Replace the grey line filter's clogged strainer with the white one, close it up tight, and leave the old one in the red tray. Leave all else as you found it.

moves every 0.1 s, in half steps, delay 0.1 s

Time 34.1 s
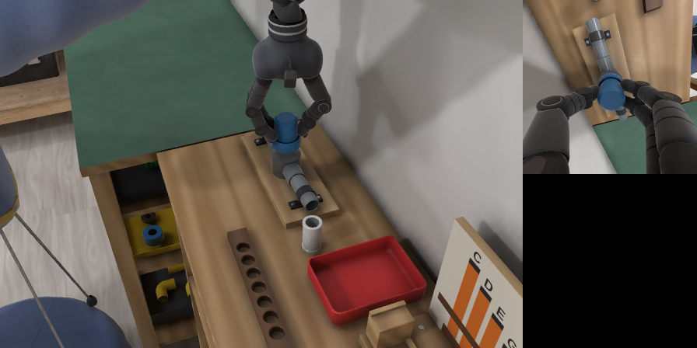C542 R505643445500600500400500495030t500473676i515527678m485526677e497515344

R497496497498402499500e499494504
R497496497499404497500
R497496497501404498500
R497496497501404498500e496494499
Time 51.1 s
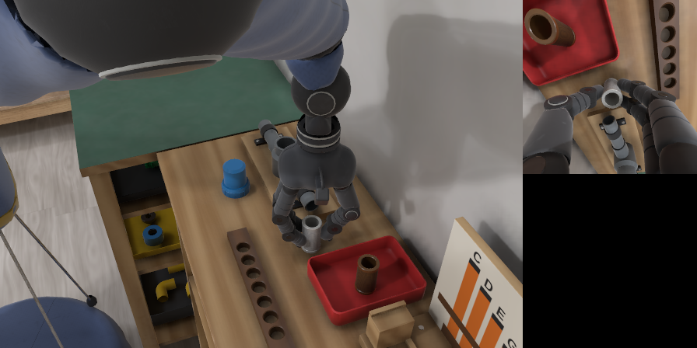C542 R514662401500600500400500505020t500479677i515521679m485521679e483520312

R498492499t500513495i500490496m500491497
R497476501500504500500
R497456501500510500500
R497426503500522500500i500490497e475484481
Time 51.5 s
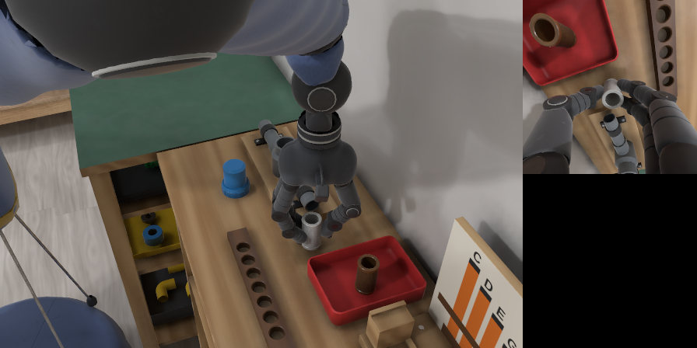C542 R514659401500600500400500507018t500480676i515521678m485521678e482520312

R496404507500536500500
R494396523500550500500
R488402547498558499500
R482430576497562501500
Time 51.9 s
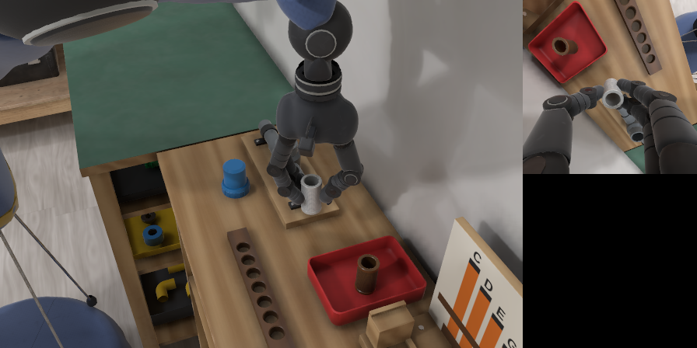C542 R513639404501600501407500536018t500480676i515521678m485521678e475513309

R477462598499562502500
R476486606499562502500
R476494608502560501500
R473496609502558501500
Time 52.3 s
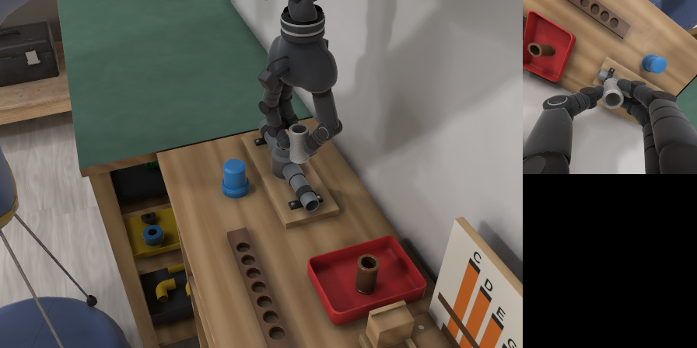C542 R509632424501600499433501574018t500480676i515521678m485521678e479502327

R473498603502554501500
R479510573502542501500
R488520540504528501500
R495514515504514499500
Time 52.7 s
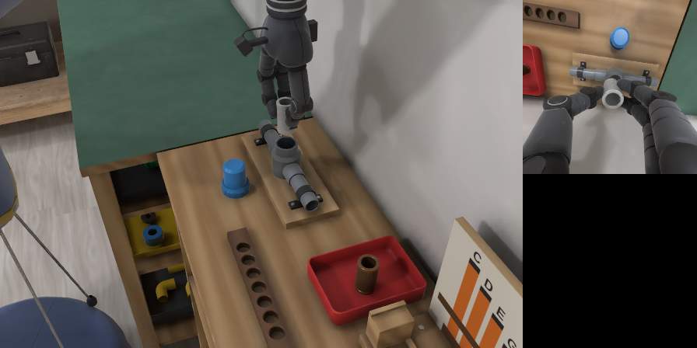C542 R504634443500600498463502593018t500480676i515521678m485521678e485497347

hold
hold
hold
R497510501502500501500
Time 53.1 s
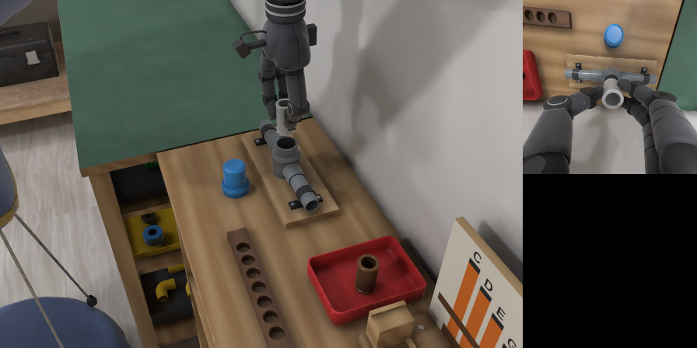C542 R504635444501600500467500594018t500480676i515521678m485521678e487499348

R500524500504500501500e519530488
R500526500
R498522499
R496516501
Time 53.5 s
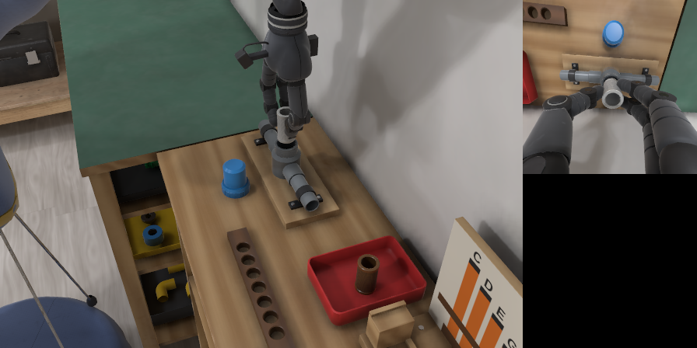C542 R505640444500600502467498594018t500480676i515521678m485521678e489502347

R496516501
R497518501
R498522499
R498522499
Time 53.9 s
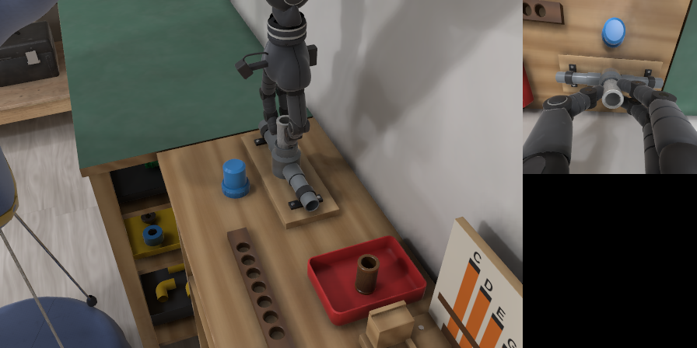C542 R505645444500600502467498594018t500480676i515521678m485521678e491504348

R496518501
R496510501
hold
hold
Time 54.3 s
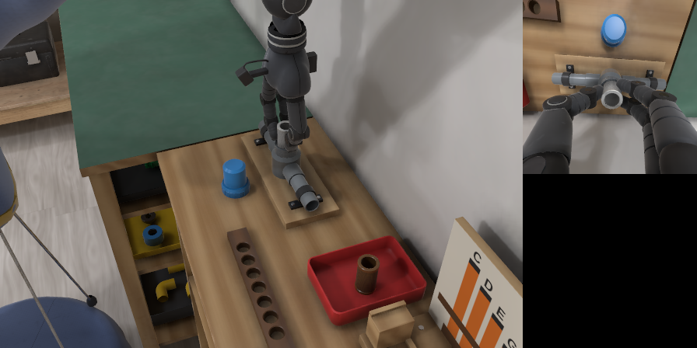C542 R505647444500600502467498594017t500480677i515520677m485520677e492505349

R497504501e508514503
R497500503496500499500e512518508
Re517522506
R497502503e515524501
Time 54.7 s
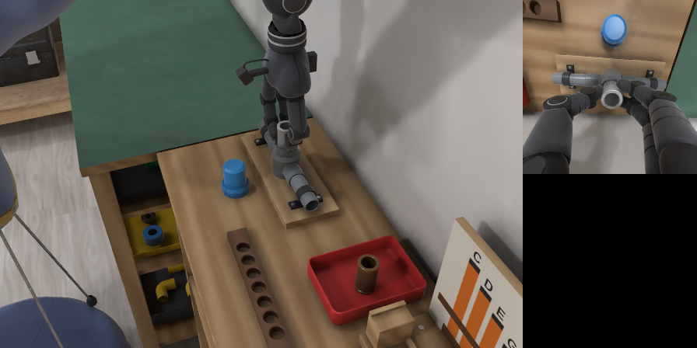C542 R505647444500600501467499594017t500480677i515520677m485520677e493507348

R497506503498500499500e518526498
R497508501e512518502
R497508501
hold
hold
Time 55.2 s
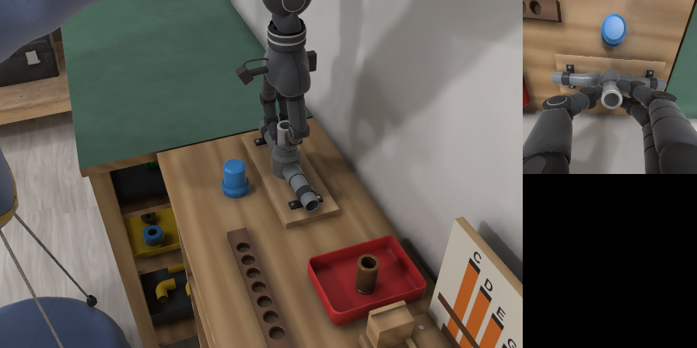C542 R505647445500600501467499594017t500479677i515519677m485519677e495510348

R498500499i500493498
R497494497
R496494499498490499500
R496496499500478500500
R497498501500468500500
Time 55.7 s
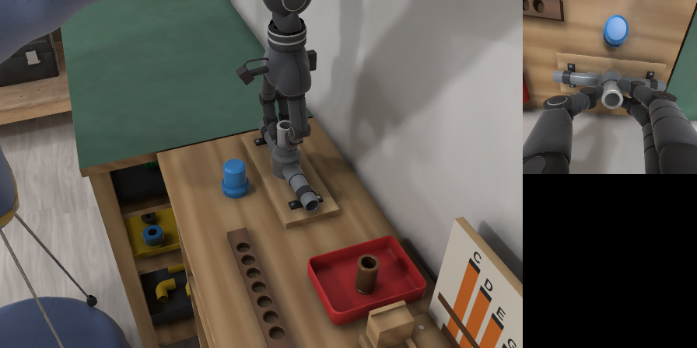C542 R505647444500600500462500592018t500480676i515520678m485520678e495509348

R498502499500464500500
R497504501498464499500
R498506499501464498500
R498508499501464498500
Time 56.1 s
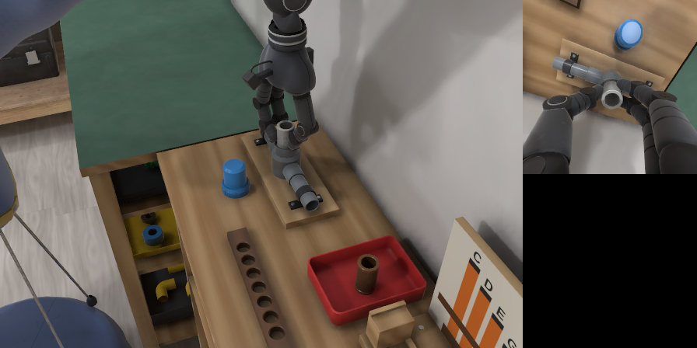C542 R505647445500600500439500579018t500480677i515520678m485520677e494508349

R497512497498464499500e508510503
R496514499498468499500
R497514497498474499500
R497514497498486499500
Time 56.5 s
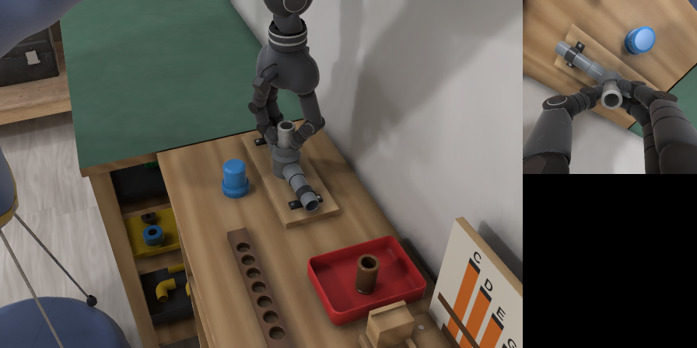C542 R505647445500600501423499563017t500480677i515520677m485519677e494508349

R495514496
hold
hold
R495506496
R496500499
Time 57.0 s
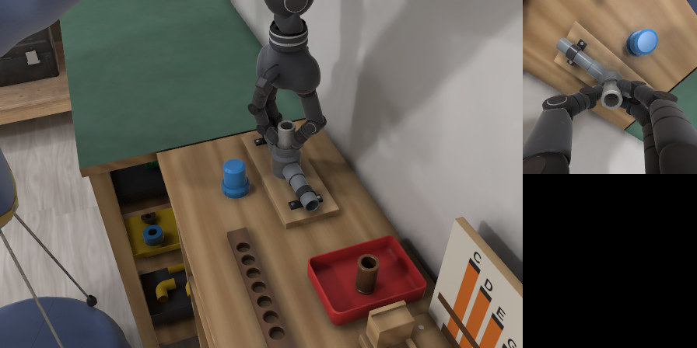C542 R505647445500600501419499559017t500479677i515520677m485519677e494508349

R496494499
R496490499
R496490501i500490497m500491497
hold
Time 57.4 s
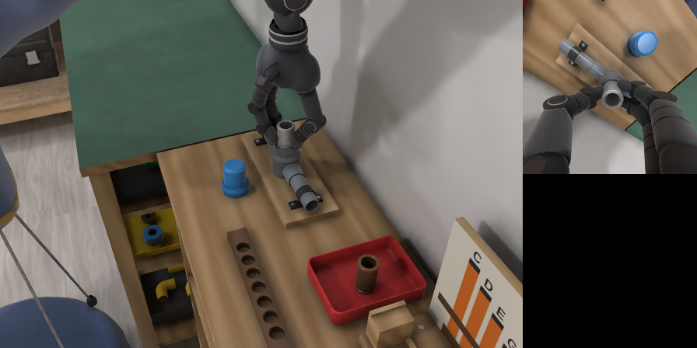C542 R505646444500600500419500559018t500480676i515521678m485520678e493507349

hold
hold
R497484501
R497472501
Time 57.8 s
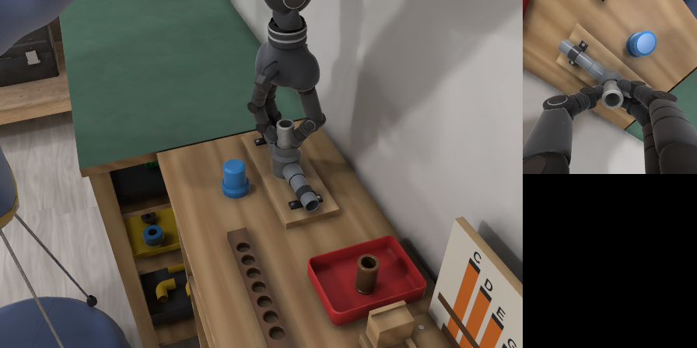C542 R505646444500600500419500558018t500480676i515520678m485520678e493507349

R497464501
R497462501
R505464510
R512470519
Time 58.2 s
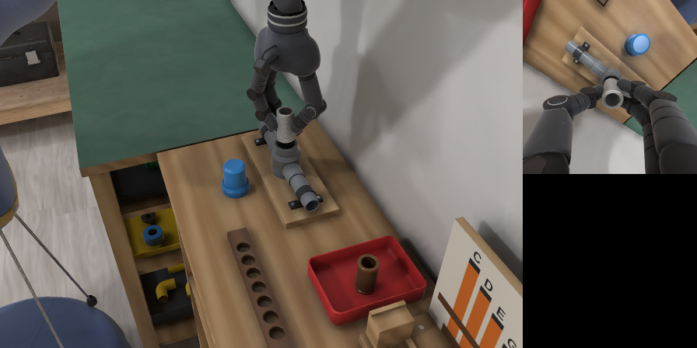C542 R505638445500600500419500559018t500480676i515520678m485520678e490503347

R515482524e506500519
R513492524e519518513
R507498515e517520506
Re509512499
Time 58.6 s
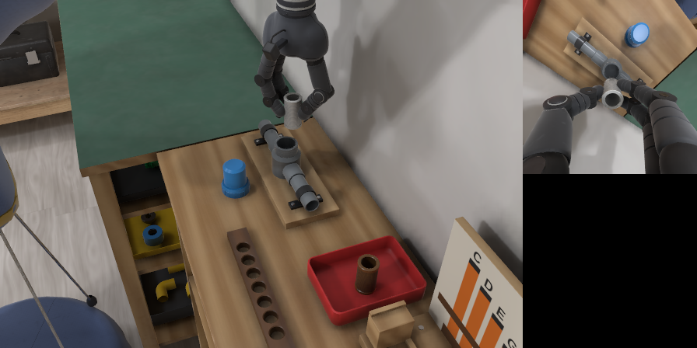C542 R508636450500600500419500559018t500480676i515520678m485520678e491503351

hold
hold
R487500487
R481508475503500499500
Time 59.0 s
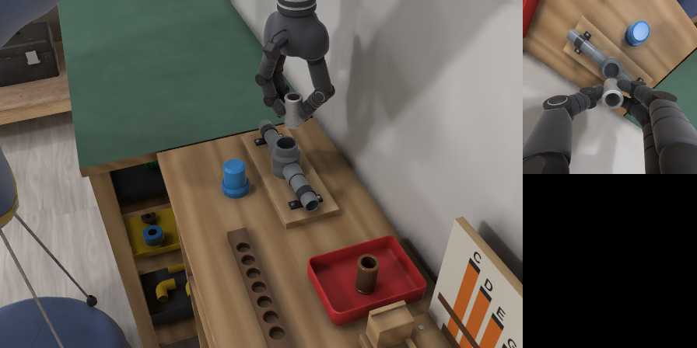C542 R508636449500600500419500559018t500480676i515520678m485520678e492504351

R480516472
R484522480
R490522492
R496520499
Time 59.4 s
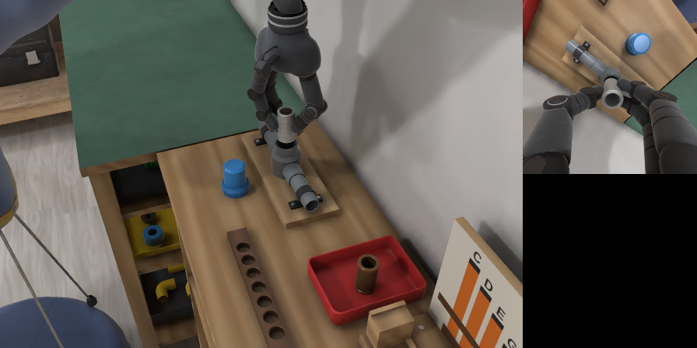C542 R505640444501600501419500559018t500480676i515520678m485520678e492506345

R497518501t500511496
R496518501
R498520499
R498518499
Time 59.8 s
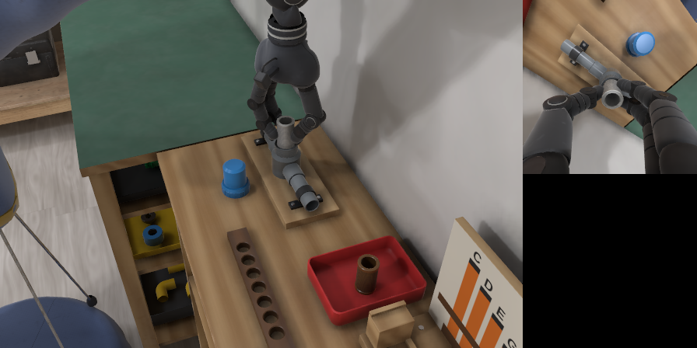C542 R505645444500600501419500558018t500480676i515520678m485520678e493508346

R497512501502500501500
R496502501
hold
hold
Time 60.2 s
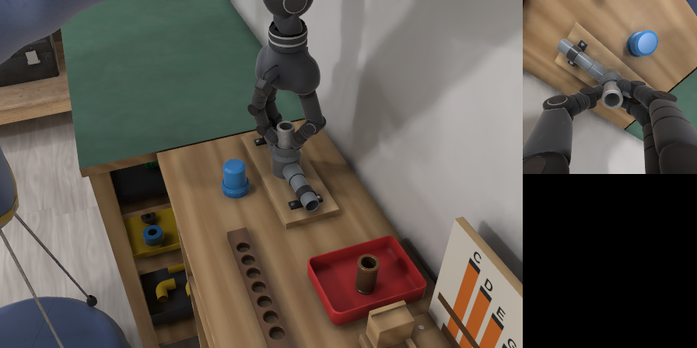C542 R505647444500600502419499558018t500480676i515520678m485520678e494510346

Rt500508498i500492498m500493498
Rt500503499i500497499m500497499
Rt500499500i500501500m500501500
Rt500498499i500503500m500502500
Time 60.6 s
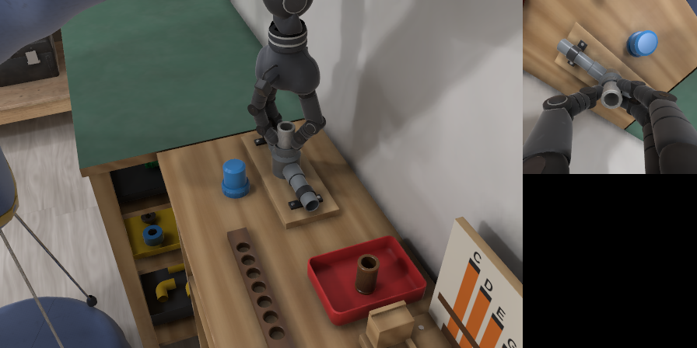C542 R505647444500600502419499558019t500479677i515520678m485520678e494510346

Rt500498499i500504500m500504500
R497498501t500497499i500505500m500505500
Rt500491500i500510501m500510501
Rt500493501i500511501m500510501
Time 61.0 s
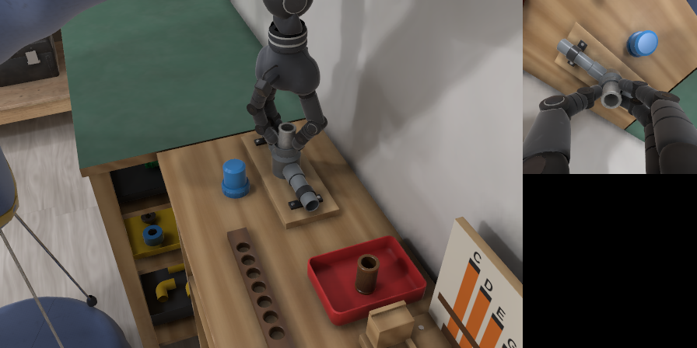C542 R505647444500600502419499558026t500475676i515524677m485524677e494510346

Rt500495500i500505500m500506500
Rm500501500
Ri500498500m500498500
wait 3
R497480501t500495500i500504500m500505500
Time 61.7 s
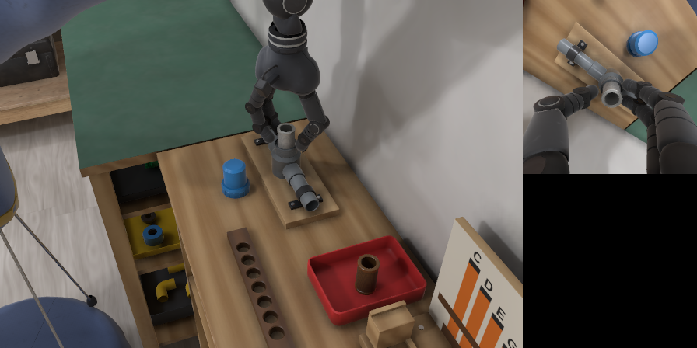C542 R505647444500600502419499558038t500469676i515530678m485530678e494510346

R497464501t500494500i500506500m500506500
R496450501500506500500e486490485
R489446496498514499500e484488480
R462452489498526499500
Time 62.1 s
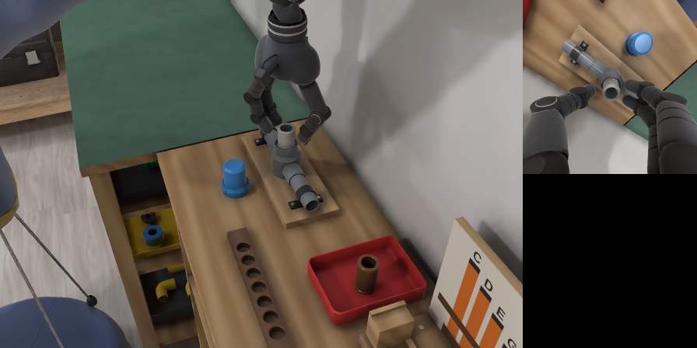C542 R505641444500600502420499560048t500464676i515534678m485534678e492507344

R433464481497538501500
R414486475497546501500
R414512473497548501500
R429540478499546502500
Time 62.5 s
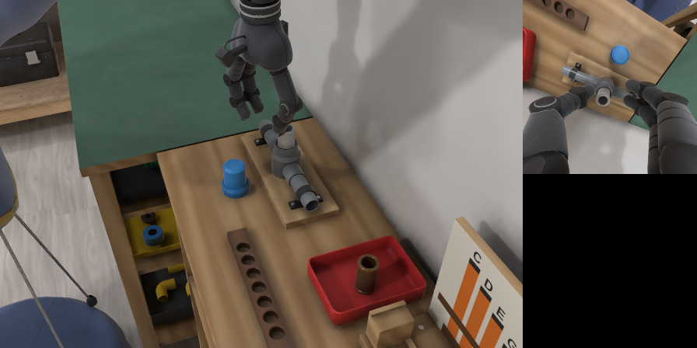C542 R493634440501600501438500579050t500463676i515536678m485535678e487504339

R450560485499540502500e527536501
R473558493499528502500
R488542498499518502500
R494518500
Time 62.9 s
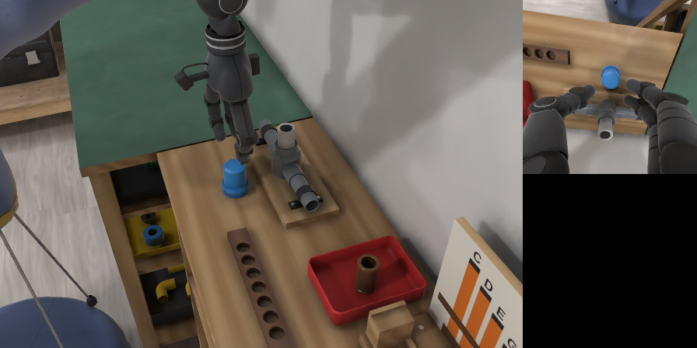C542 R482645436501600500463500593050t500463676i515536678m485535678e491509341

hold
hold
hold
R498514499m500499500
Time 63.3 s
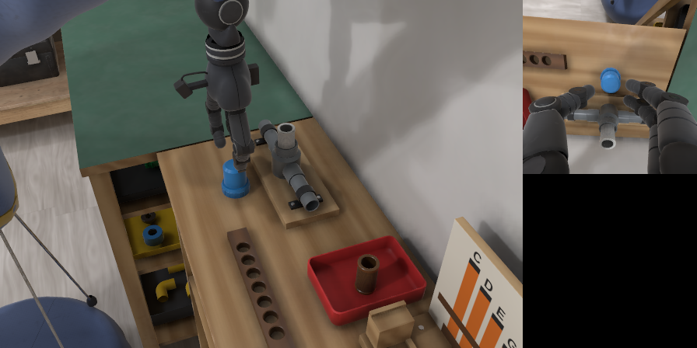C542 R481648436500600500467500594050t500463676i515536678m485535678e492510341

R498532499t500503500i500497500m500497500
R497544501500502500500t500502500i500498500m500498500
R497548501t500504499i500497499m500496499
R496544499t500500501i500499500m500500499
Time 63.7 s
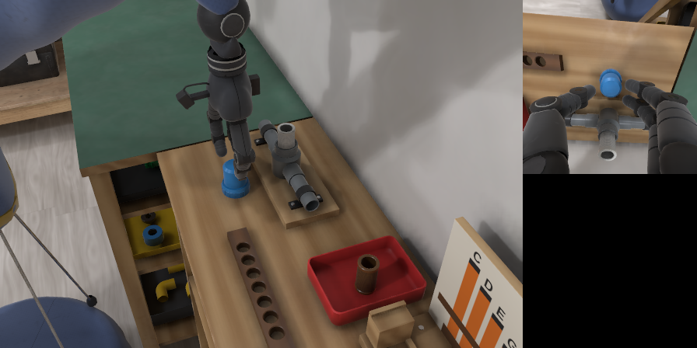C542 R481654436500600500467500594046t500465676i515534678m485533678e495513344

R496534499t500503500i500496500m500496500e519532500
R496520499t500504501m500496501
R497508501t500505500i500496501
Rt500505500i500496500m500495500
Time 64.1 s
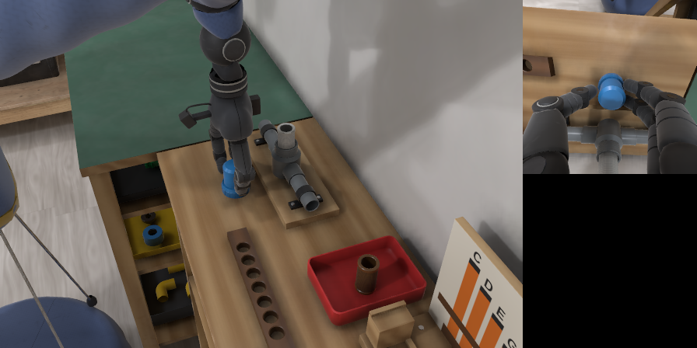C542 R481662436500600500467500595041t500468677i515531678m485530678e499518347

Rt500505500i500495500m500494500
Rt500505500i500494500m500494500
Rt500501500i500499500m500499500
R498496499500498500500t500509497i500494498m500493498
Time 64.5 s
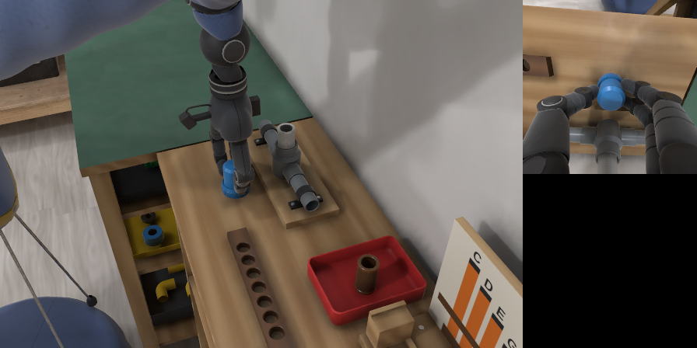C542 R481663436500600500467500595033t500472677i515527679m485526679e499518347

R498484499500490500500t500518493i500487495m500486495
R497470501500478500500t500524490i500482494m500481493
R497456501501450498500
R497448501501422498500t500523491i500481494m500481493
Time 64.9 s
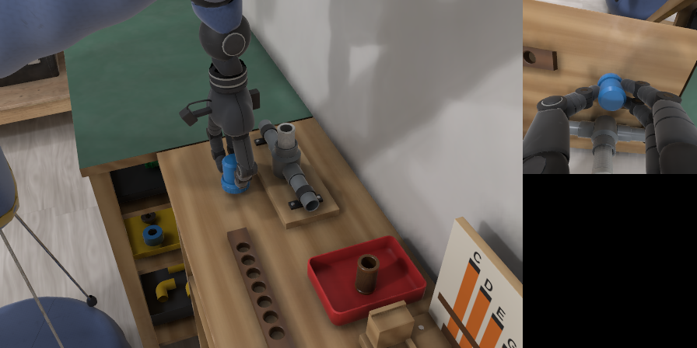C542 R481659436500600500455500589030t500474676i515527678m485526678e498516345

R497442501500410500500e477478475
R497442501500406500500e477480475
R497444501498406499500e477478480
R497444501498408499500
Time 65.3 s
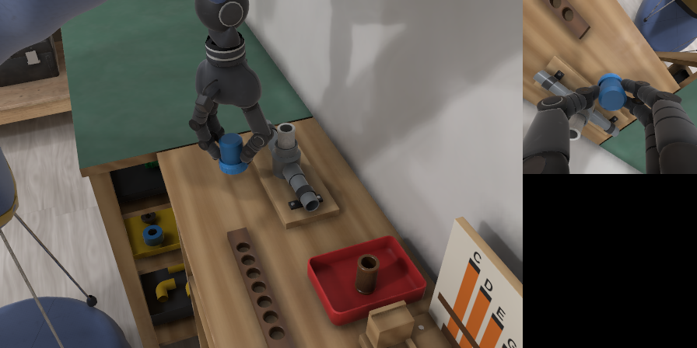C542 R481647436500600501409500541030t500474676i515527678m485526678e492510341

R499442502498406499500
R499444502500408500500
R501450503500408500500e481486481
R505456504500410500500e486490485
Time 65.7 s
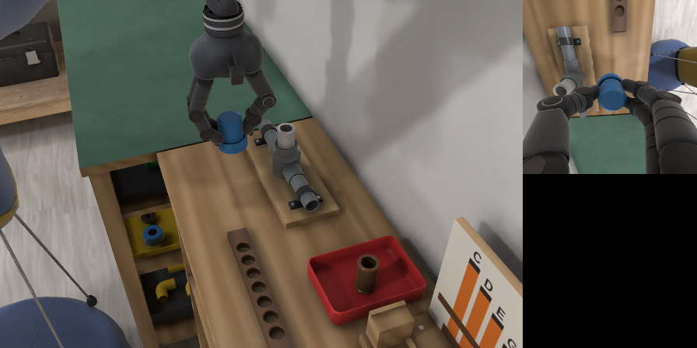C542 R482635436500600500404500472030t500474676i515527678m485526678e486503337

R511464506500410500500e488490492
R514474507500412500500e491492497
R520482509501414498500e495496502
R526486511501412498500e498496506
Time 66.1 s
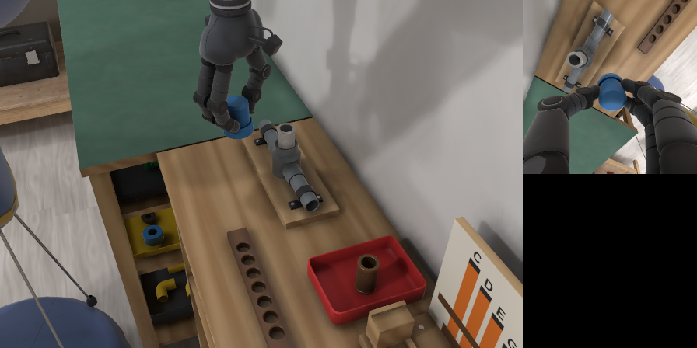C542 R485629437499600500442500418030t500474676i515527678m485526678e483500336

R528492512501412498500e503498510
R530496512501414498500e505500510
R530498512501414498500e504500512
R530498512500412500500e504498514
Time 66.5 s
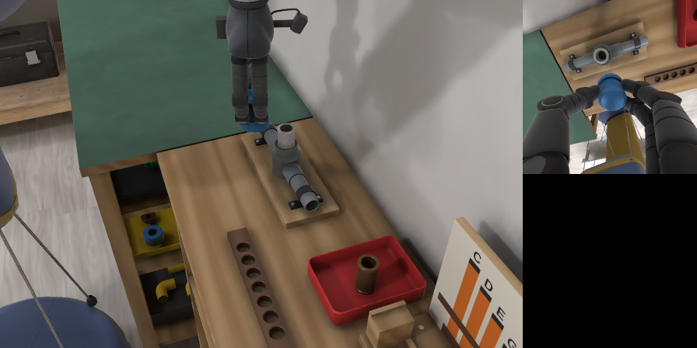C542 R492628440500600500505500400030t500474676i515527678m485526678e483498339

R529496514500414500500e506498515
R532496513501412498500e506498515
R532498513501414498500e503496516
R530500512501412498500e503496516
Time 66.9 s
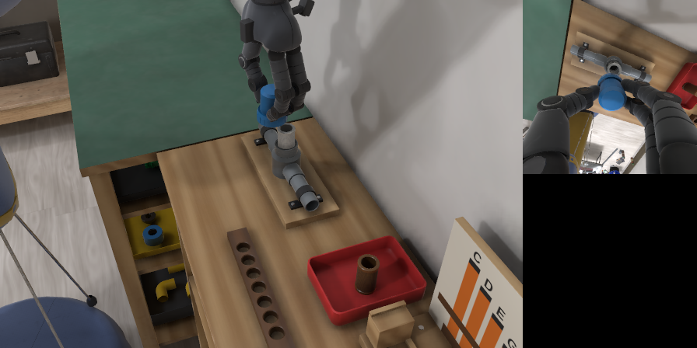C542 R499627443500600500565500424030t500474676i515527678m485526678e483497343

R526504511501412498500e505496516
R516510508501426498500e506500513
R507514504501444498500
R499510502501468498500t500522492i500480493m500480493
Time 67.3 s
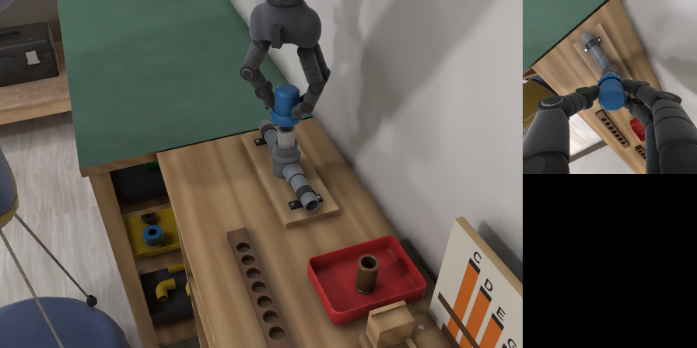C542 R504630445500600500597500474030t500474676i515527678m485526678e484495347

R497502501500488500500
R496498499
hold
hold
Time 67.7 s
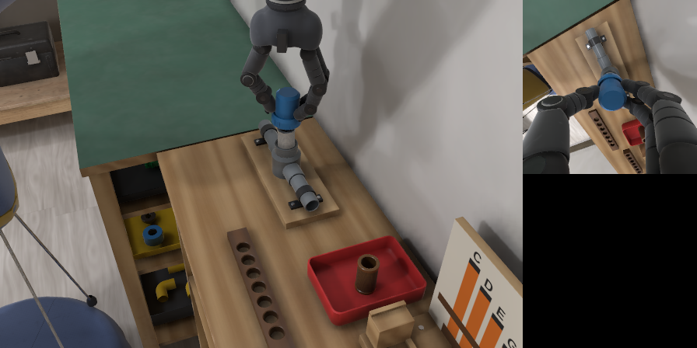C542 R504631445500600500599500484030t500474676i515527678m485526678e484495348

R497506501
R495520502
R494530500
R496534501
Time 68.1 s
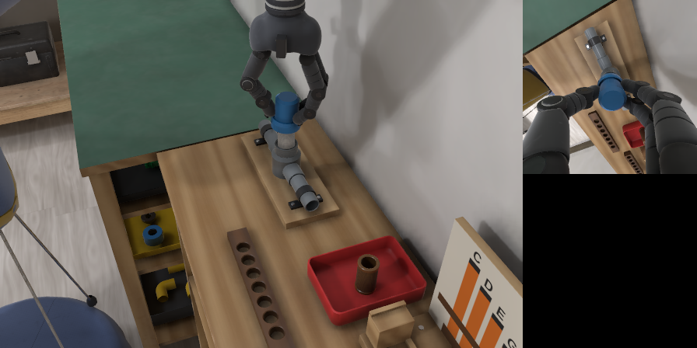C542 R504634445500600500599500483030t500474676i515527678m485526678e485496349

R497534501
R496530501
R496522499e519528494
R496516499e522534486
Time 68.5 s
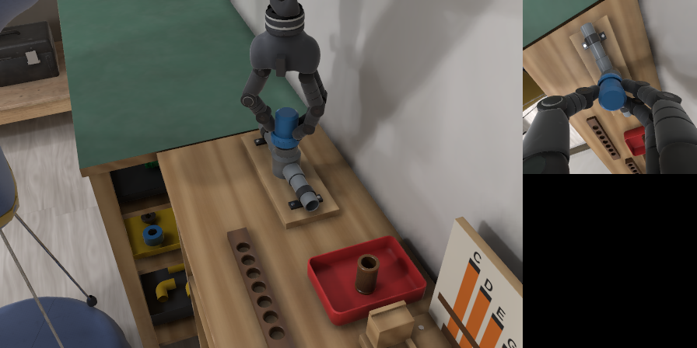C542 R504642445500600499599500483030t500474676i515527678m485526678e489499351

R498510499e517526489
R496504501500498500500
hold
hold
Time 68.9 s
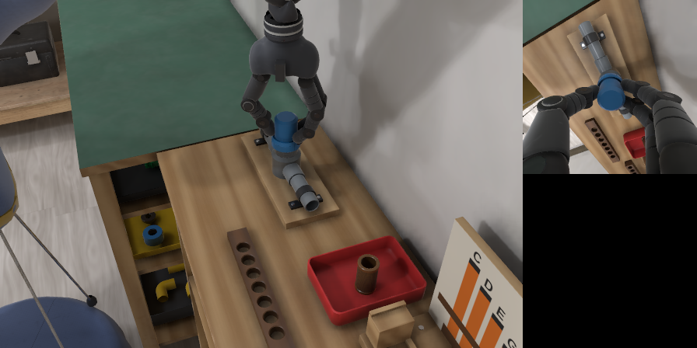C542 R504643445501600500599499484030t500473676i515527678m485525678e491503350

R507502498501516503500
R516502495501536503500e512526483
R513502492499562502500i500483494m500483493e519538475
R508502490499586502500e516536478
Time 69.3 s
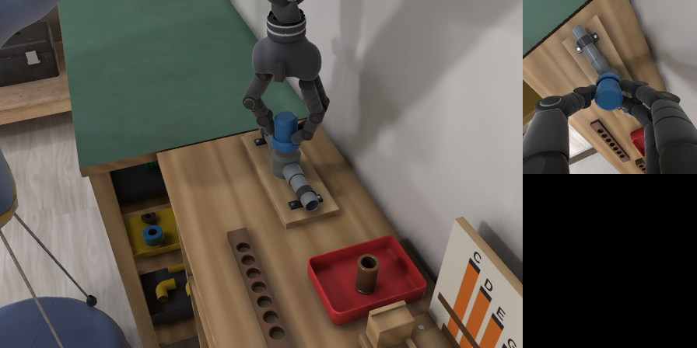C542 R505643444500600500594500467031t500469677i515523677m485521677e492505349

R503502491500596500500e510526484
R501502490498596499500t500529490m500486495e507520486
R499502489498594499500e508518490
R498502489498596499500e506516487
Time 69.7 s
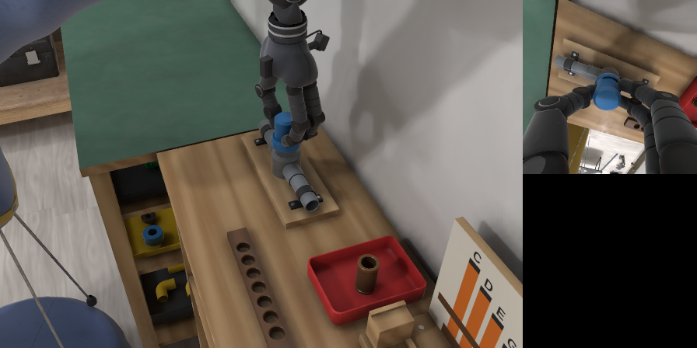C542 R505643444499600501551501414031t500468677i515522677m485521677e494510345

R495502490498596499500e507514492
R495502490498596499500e506514494
R492502491497596501500e506514496
R492502491497594501500e506514496
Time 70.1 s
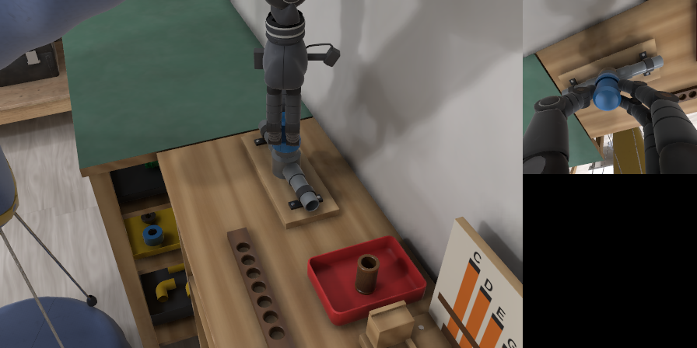C542 R504643444500600501483501401031t500468677i515522677m485520677e495512343

R490502492496596501500e509514499
R490502492496596501500e510514501
R489502494497596501500e508514501
R489502496497594501500e508512501
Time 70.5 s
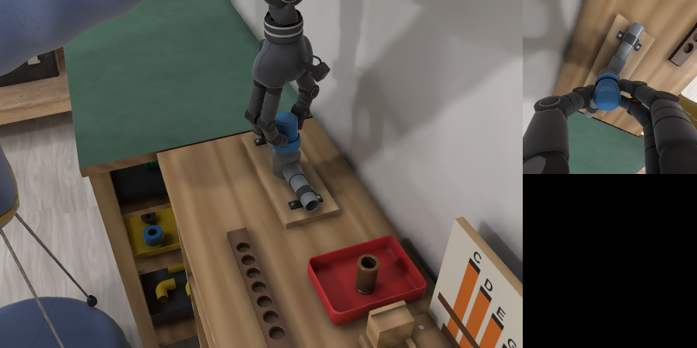C542 R503644445500600501423501437031t500468677i515522677m485520677e496514343

R489502496497594501500e508512503
R488502498497594501500e509514503
R489502501497594501500e509514503
R489502501499594502500e509514503
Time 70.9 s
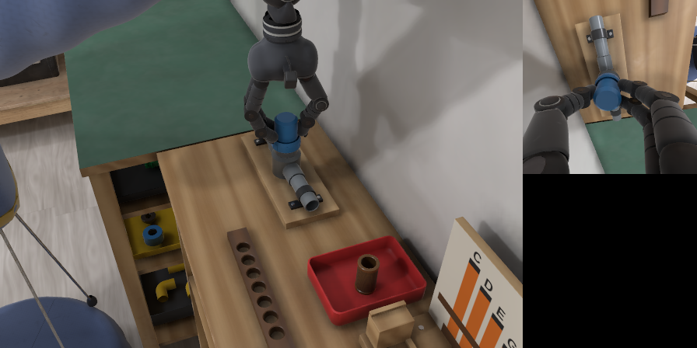C542 R503644445501600501400501502031t500468677i515522677m485521677e497516343

R490502503499594502500e509514503
R490502503499596504500e509516503
R492502504499596504500e509516499
R494502504499596502500
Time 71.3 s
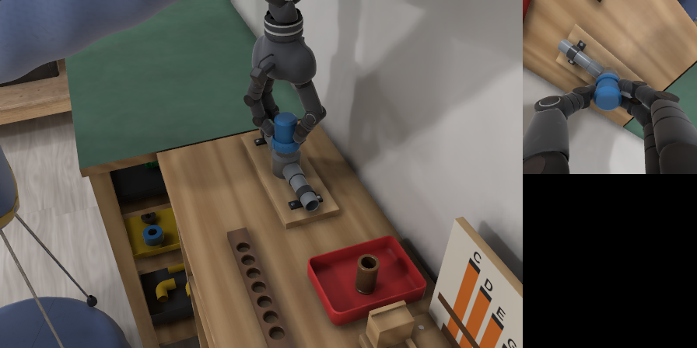C542 R504644446501600500425500566030t500468677i515522677m485521677e498518344

R496502507499598502500e511518499
R498502506499598502500e511522498
R500500506500598500500
R500500506500600500500
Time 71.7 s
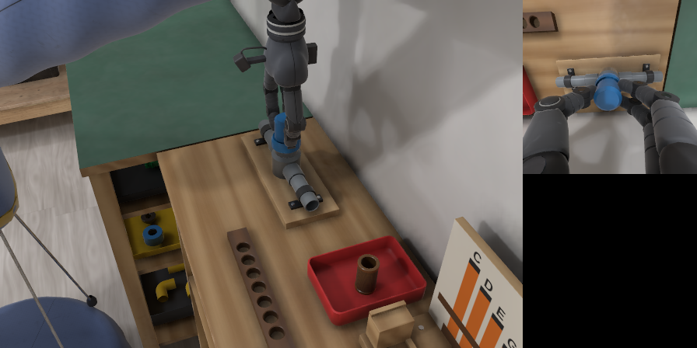C542 R504644446500600500479500598031t500468677i515522677m485521677e500520344

R502502505502598501500e507522492
R505500504502598501500
R506500502500598500500e508522490
R505500504500584500500e501504496
